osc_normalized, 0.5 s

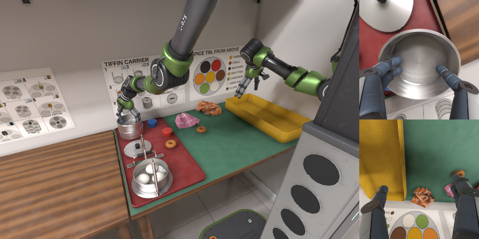R 417 -202 234, 18 0 -98, -17 99 -3, 126, tips 0 -75 146, 12 74 147, -12 74 147. L 653 416 87, 0 0 -100, 58 82 0, 69, tips 0 44 145, 12 -43 146, -12 -42 147. Base. Camera -228 466 570, 80 -33 -50, -40 -92 -4

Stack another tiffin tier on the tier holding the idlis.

[0.000, 0.000, 0.000, 0.000, 0.000, 0.000, -1.00, 0.000, 0.000, 0.000, 0.000, 0.000, 0.000, 0.000, 0.000, 0.000, 0.000, -0.005, -0.046, 0.013, 0.002, 0.014, -0.10, 0.000, 0.000, 0.000, 0.000, 0.000, 0.000, 0.000, 0.000, 0.000, 0.000, 0.000, 0.000]
